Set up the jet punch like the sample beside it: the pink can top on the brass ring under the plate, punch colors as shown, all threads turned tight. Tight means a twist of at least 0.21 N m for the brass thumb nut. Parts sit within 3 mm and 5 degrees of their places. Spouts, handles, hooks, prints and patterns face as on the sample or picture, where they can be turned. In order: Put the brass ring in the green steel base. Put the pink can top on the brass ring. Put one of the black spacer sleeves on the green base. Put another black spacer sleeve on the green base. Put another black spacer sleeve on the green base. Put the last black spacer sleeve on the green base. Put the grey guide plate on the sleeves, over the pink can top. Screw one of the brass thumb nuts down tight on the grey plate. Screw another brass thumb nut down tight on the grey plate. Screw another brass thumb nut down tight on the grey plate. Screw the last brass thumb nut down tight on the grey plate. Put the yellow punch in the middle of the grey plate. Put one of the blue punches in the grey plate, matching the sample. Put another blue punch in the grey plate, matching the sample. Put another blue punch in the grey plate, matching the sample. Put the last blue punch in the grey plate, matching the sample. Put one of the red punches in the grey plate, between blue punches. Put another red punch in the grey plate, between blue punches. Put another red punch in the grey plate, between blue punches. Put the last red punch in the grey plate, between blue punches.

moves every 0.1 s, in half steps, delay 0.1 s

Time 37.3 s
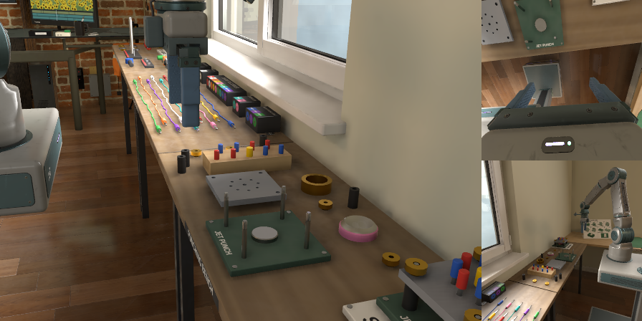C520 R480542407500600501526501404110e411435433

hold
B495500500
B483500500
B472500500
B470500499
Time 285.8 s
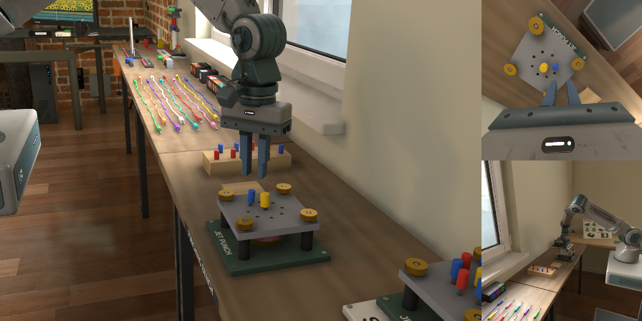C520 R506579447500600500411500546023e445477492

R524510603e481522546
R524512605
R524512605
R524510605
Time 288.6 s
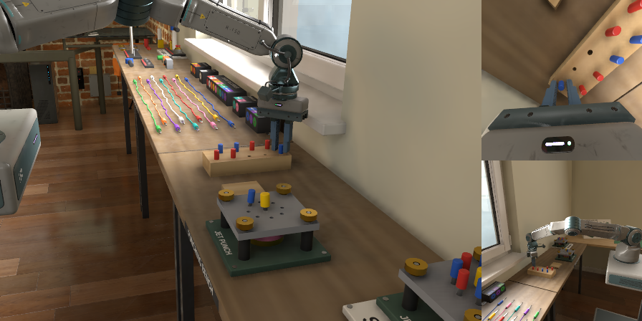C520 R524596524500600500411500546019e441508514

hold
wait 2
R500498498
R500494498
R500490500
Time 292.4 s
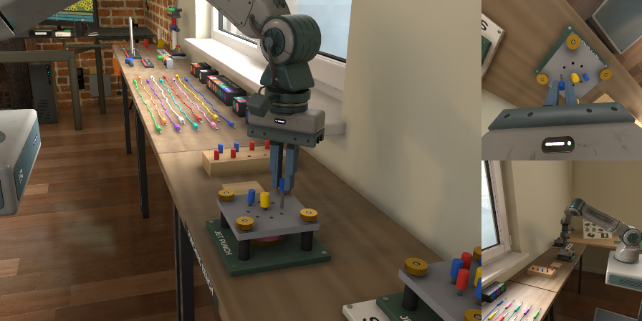C520 R517578430500600500411500546011e454483480

R502514500
R500518500
R500522500
R500522500
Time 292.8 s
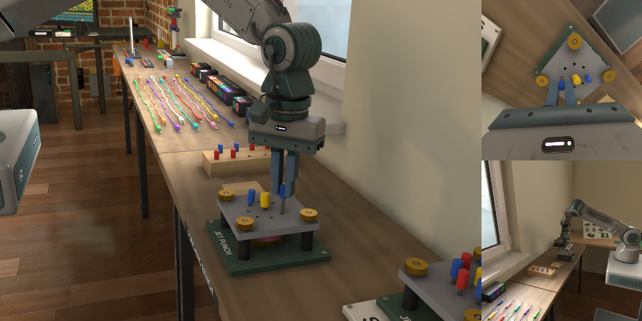C520 R517582430500600500411500546011e456485480

R500520500
R500516500
hold
hold
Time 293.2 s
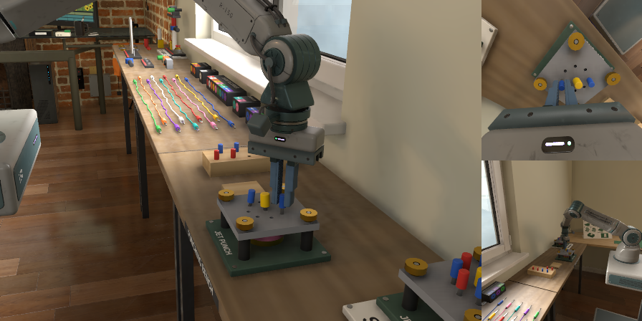C520 R517586430500600500411500546011e457486480

hold
R500500500500500500510
R500500500500500500508
hold
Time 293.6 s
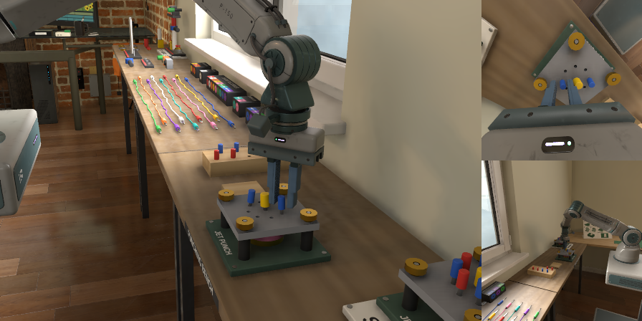C520 R517586430500600500411500546021e457486480

hold
R500496500
R500492500
R500484500
R500476500
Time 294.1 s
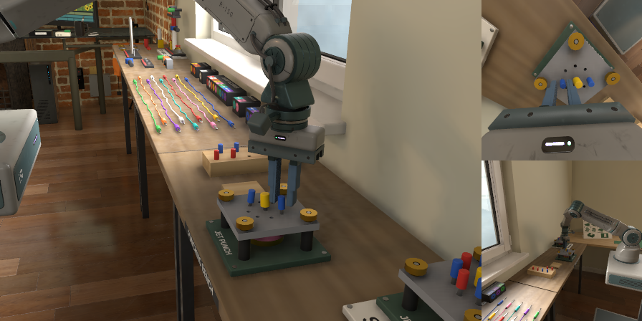C520 R517585430500600500411500546019e456486480

R497474508500496500500
R492478523500490500500
R485486546500478500500e475482532
R476492573500464500500
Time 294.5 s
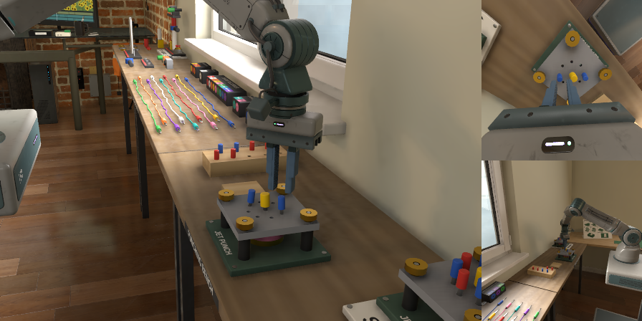C520 R516580433500600500409500542019e454482481

R471500591500456500509
R468506598500454500500
R468510598500452500500
R468510600500450500500e457484544
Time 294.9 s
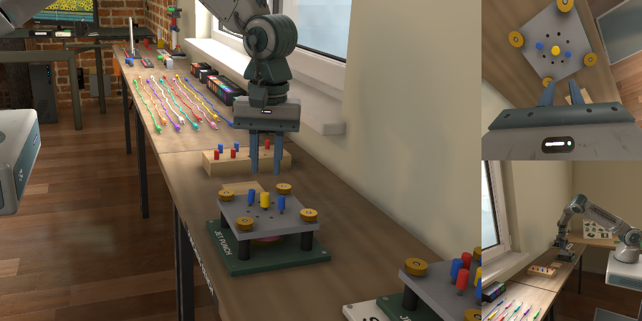C520 R510580452500600500401500511028e446477490

R468510600500452500500
R468510600500452500500
R468508600500452500500
R468510600500452500500
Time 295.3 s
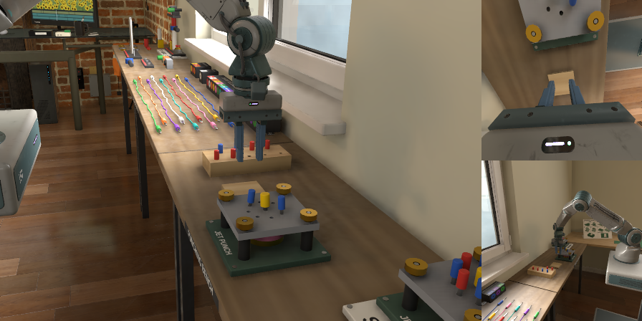C520 R503582474500600500403500474028e436473499

R470510600500452500500e462496532
R468510598500452500500e464500533
R468510598500452500500e467500531
R468510600500452500500e469502527
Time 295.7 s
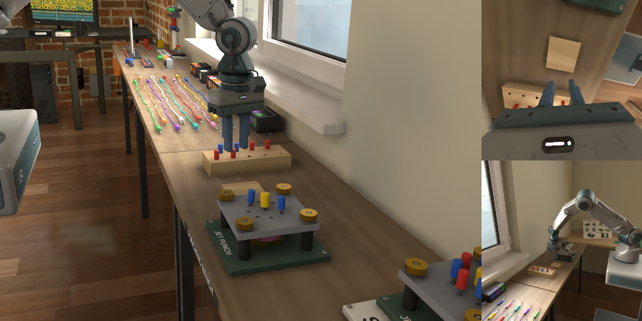C520 R496585498500600500421500438028e426472507

R470510599500452500500e472506526
R468512596500454500500e474508524
R473512583502460500500e480510521
R480514562502470500500
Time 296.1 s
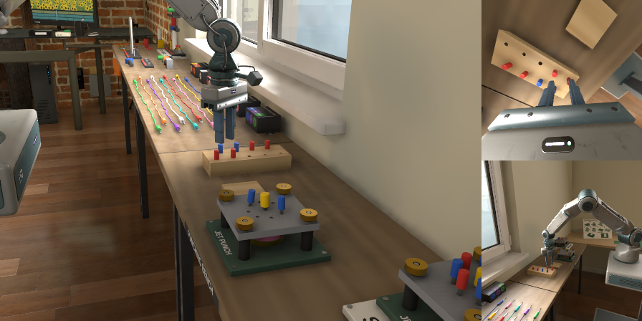C520 R489587518500600500446500416028e420473513

R490510537500482500500
R495504515
hold
R500500498
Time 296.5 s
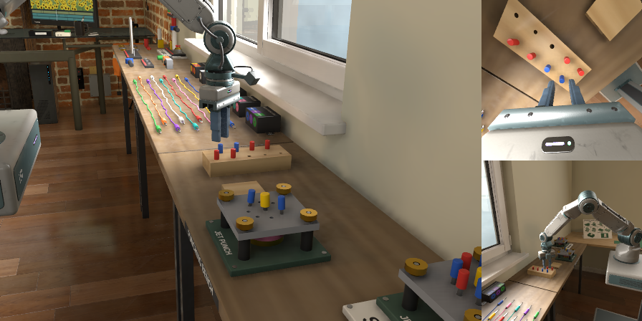C520 R488589523500600500453500412028e419475514

hold
hold
R500524498
R500544498
R500540500
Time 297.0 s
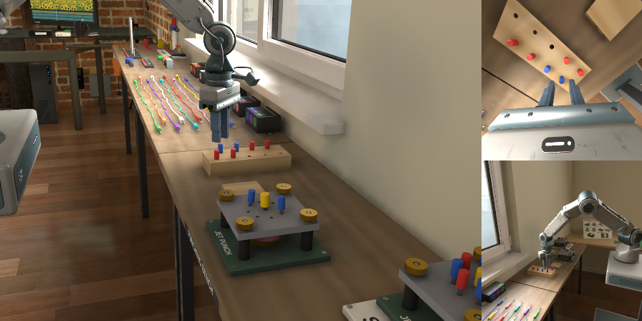C520 R488590522500600500453500412028e420475514

R500518500
hold
hold
R500500500500500500491
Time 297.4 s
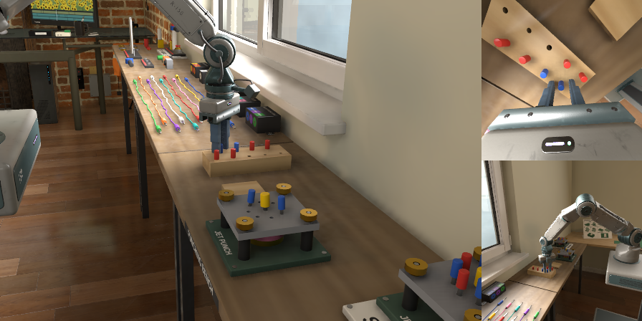C520 R488596522500600500453500412028e422478515

hold
hold
hold
R500498500500500500481
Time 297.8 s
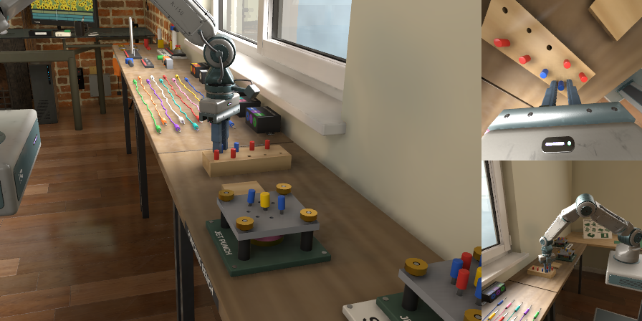C520 R488596522500600500453500412019e422478515

hold
hold
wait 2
R500496500
R500490500
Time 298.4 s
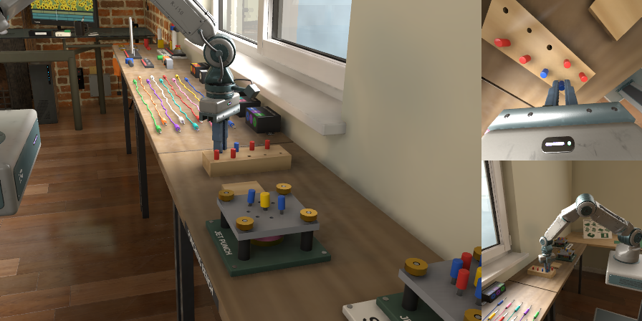C520 R488596522500600500453500412011e422478515

R500482500
R500478498
R500476498
R500472500
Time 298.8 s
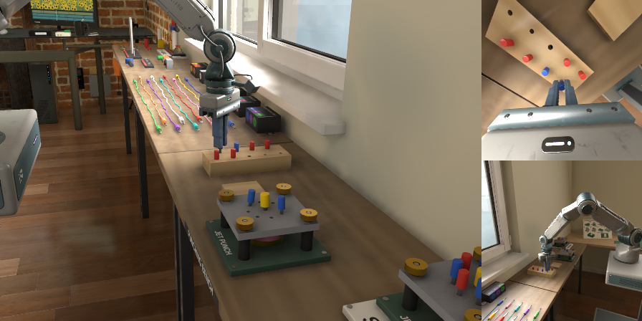C520 R488592522500600500453500412011e420476514

R500468500
R500466498
R502466490
R504466474
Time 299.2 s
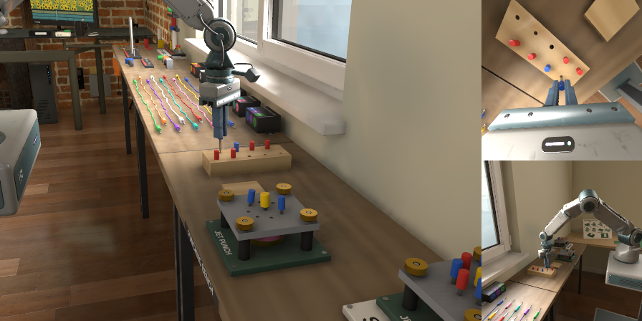C520 R488585522500600500453500412011e418471512

R510466449
R516468428e509472469
R518474410e518476464
R520482402e522478461
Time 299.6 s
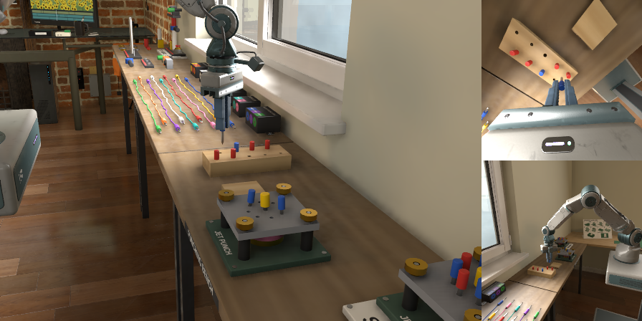C520 R490578510500600500453500412011e420466506

R520484398e527480458
R520486398e527482458
R520486400e529484456
R520486400e529488456
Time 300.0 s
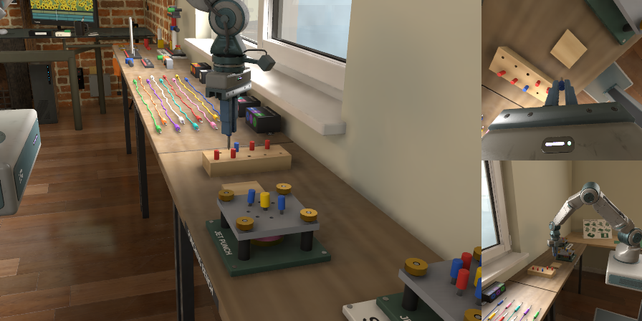C520 R494575489500600500453500412011e426461496

R520486398e529490456
R520486398e530494454
R520486400e530496454
R520486400
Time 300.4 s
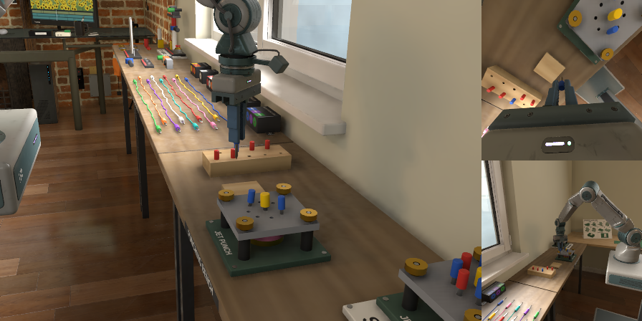C520 R498572470500600500453500412011e430460489

R520486400
R520486400
R520490400
R519496404
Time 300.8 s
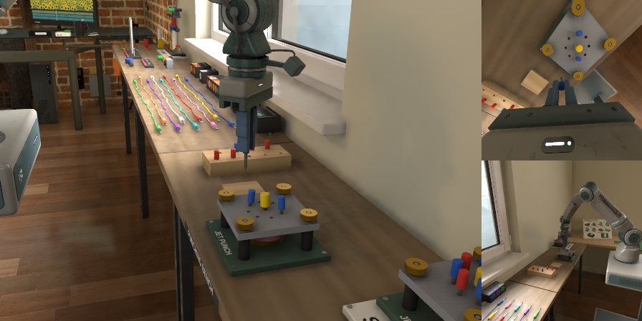C520 R503569446500600500453500412011e439460476

R518516414e539522462
R515536430
R509546455
R504544476
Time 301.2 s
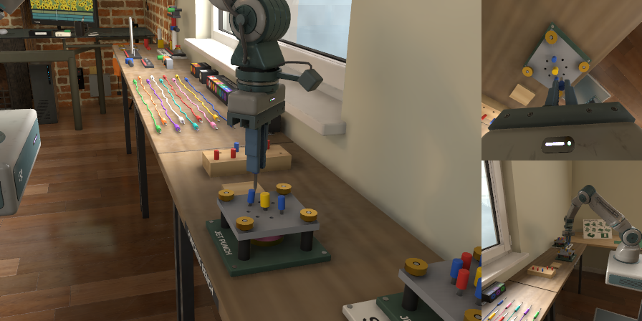C520 R506574429500600500453500412011e447465468

R502528490
hold
hold
hold
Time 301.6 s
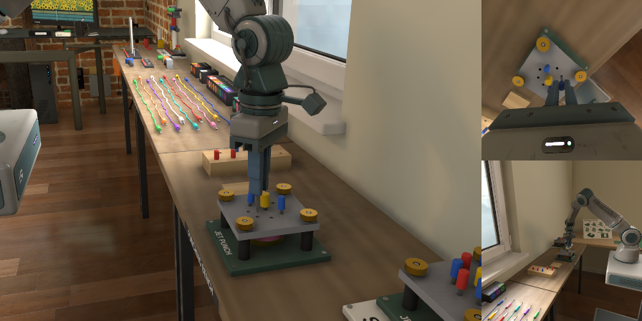C520 R507579427500600500453500412011e449467467

hold
R500504502
R500508502
R500512502
R500516500
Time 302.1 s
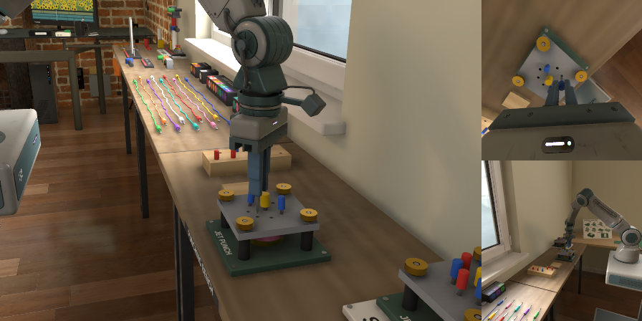C520 R507580427500600500453500412011e449468467

R500520500
R500522500
R500520500
R500516500
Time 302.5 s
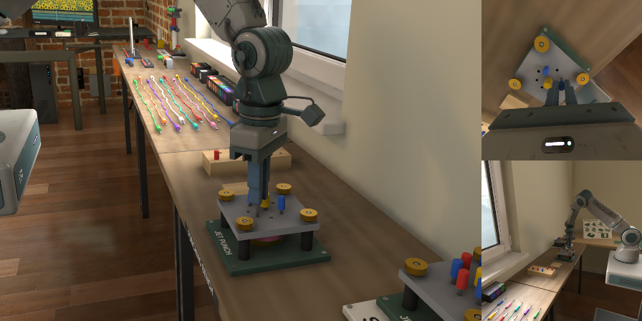C520 R507584427500600500453500412011e451470467

hold
hold
hold
R500500500500500500510
R500500500500500500508
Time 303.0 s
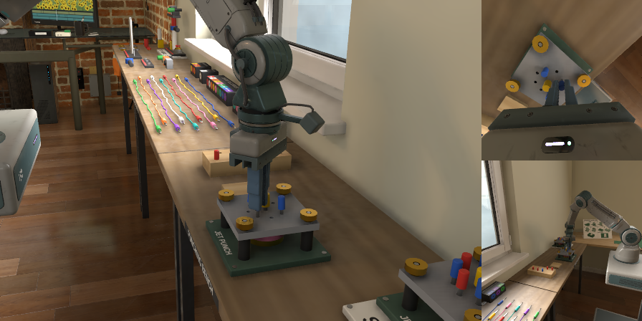C520 R507585427500600500453500412011e451470467

hold
hold
hold
hold
R500496500
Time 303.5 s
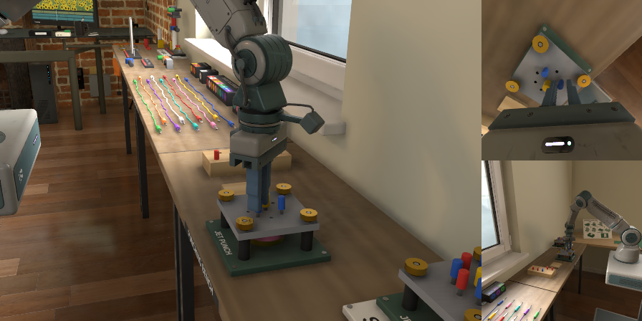C520 R507585427500600500453500412019e451470467

R500492500
R500484500
R500476500
R498474510
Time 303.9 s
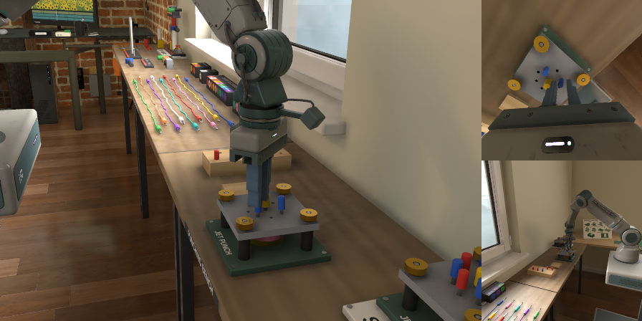C520 R507582427500600500453500412019e450469467

R496478526
R494486552
R492492578e476494549
R490498598500500500509
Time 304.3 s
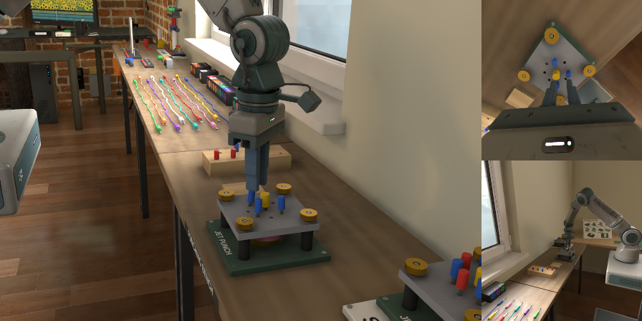C520 R506579435500600500453500412019e447466470

R491502606
R491508606
R489510606
R489512606
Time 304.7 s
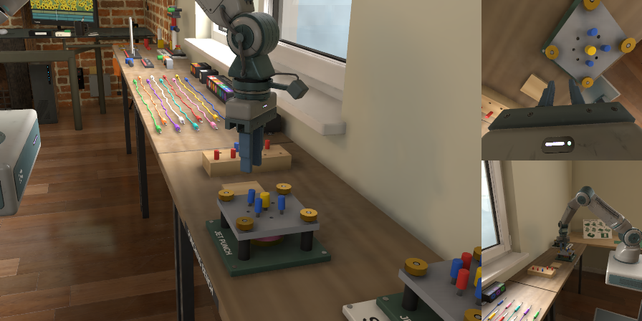C520 R504580460500600500453500412028e439466485

R489512606e475512555
R489512606500498500500e475516557
R489510606e473516552
R490510604e476518547
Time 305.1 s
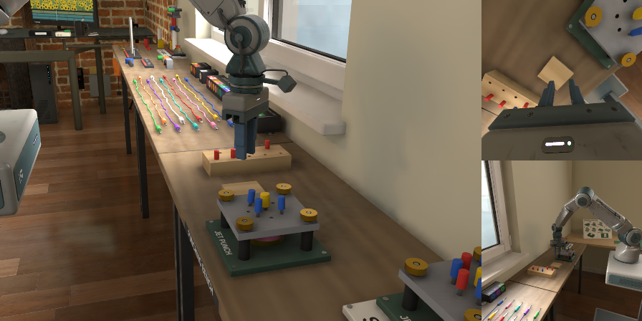C520 R502582480500600499454500411028e435468494

R489510606e476520547
R489512606e477522545
R489512606e477526545
R490512604e479528543
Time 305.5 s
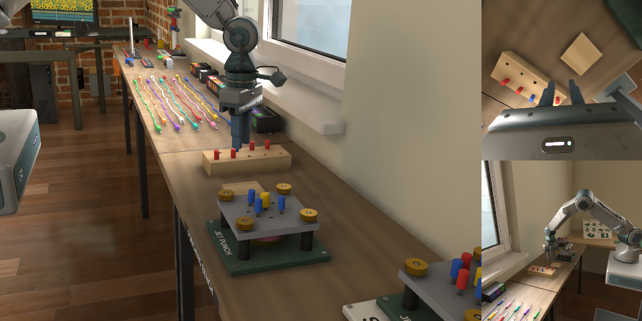C520 R499585505500600499454500411028e428473506

R490512602e482530540
R492514588e486530534
R494514566e492526525
R496510538502500500500e495518515
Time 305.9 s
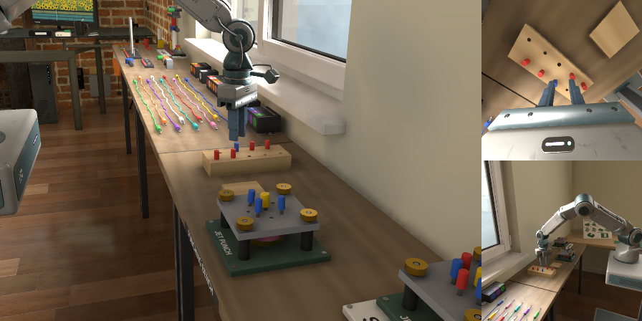C520 R498588524500600499454499411028e425479514

R497504516e499508506
hold
R502500498
hold
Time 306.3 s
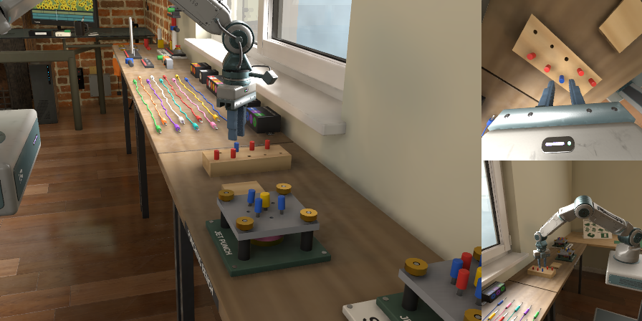C520 R497589526500600500454500411028e425480514

R500512500
R500534500
R500542498
R500528500
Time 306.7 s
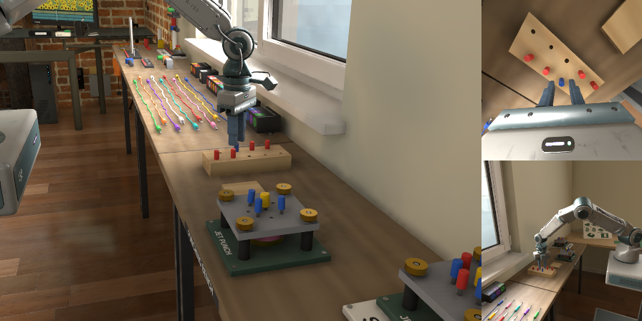C520 R498593525500600500454500411028e426482515

R498510500
R500502500
hold
R502500500500500500491
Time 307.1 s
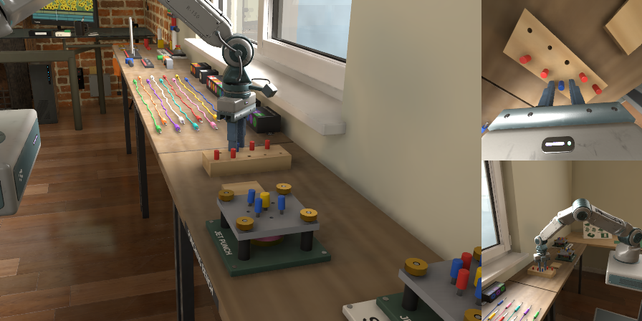C520 R497596525500600500454500411028e427484515

hold
hold
hold
R498500500500500500481
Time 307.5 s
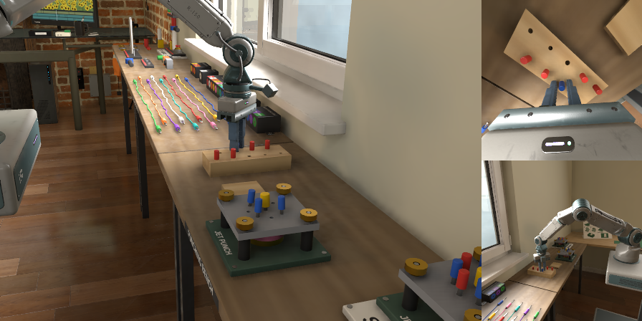C520 R498596526500600500454500411019e427484515

hold
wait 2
R500498500
R500494498
R500490498
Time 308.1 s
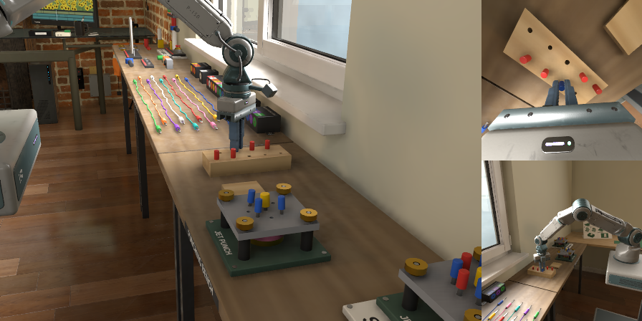C520 R497596526500600500454500411011e427484515

R500484500
R500478500
R500474500
R500472500
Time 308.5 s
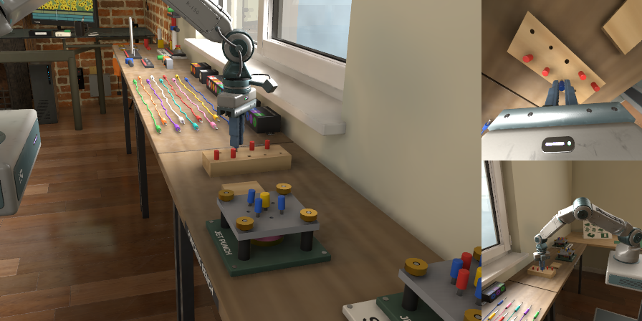C520 R497592525500600500454500411011e426481514

R500468500
R500466498
R502464488
R504464472
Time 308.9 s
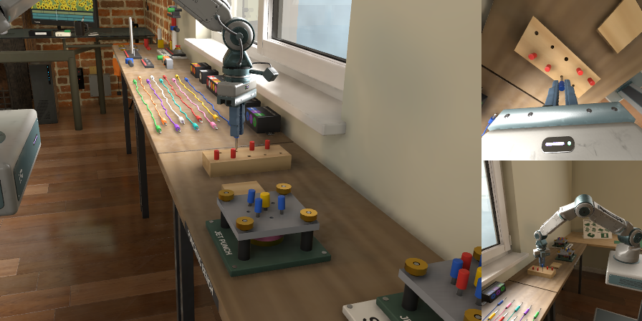C520 R497585525500600500454500411011e424477513

R511466445
R517470420e511472469
R520478402e518476464
R521486394e525478459
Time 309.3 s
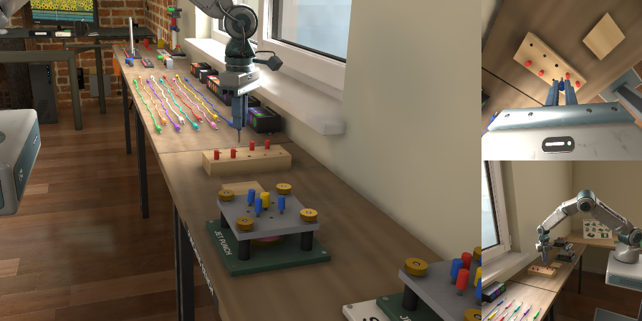C520 R500579515500600500454500411011e425473508

R521492392e529482458
R521492392
R521492392
R521492392
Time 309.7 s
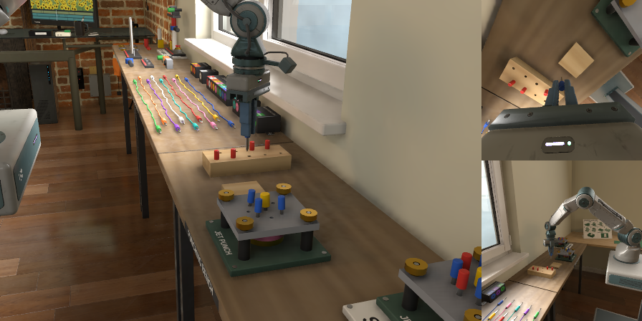C520 R504576492500600500454500411011e431468499

R521492392
R521492392498502500500
R521492392e532502454
R521494394e532506454
